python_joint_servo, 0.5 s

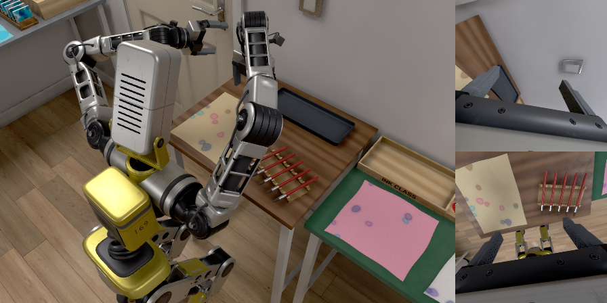R joints 154 12 -125 70 -29 102 -135, 396 -79 289, 0 0 -100, 0 -100 0, 110. L joints 138 61 -110 115 72 -45 -58, 531 196 280, 89 -32 -32, 18 -39 90, 110. Torso joints 229. Base. Camera -275 -635 1004, 47 47 -75, 68 -73 -3
right.servo_j([2.682, 0.208, -2.174, 1.225, -0.501, 1.776, -2.363])
right.gripper.move(0.110)
left.servo_j([2.417, 1.065, -1.918, 2.001, 1.265, -0.780, -1.012])
left.gripper.move(0.110)
torso.move(0.229)
base.move(0.000, 0.000, 0.000)

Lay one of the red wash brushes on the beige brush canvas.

left.servo_j([2.367, 1.137, -1.869, 2.061, 1.650, -1.304, -0.833])
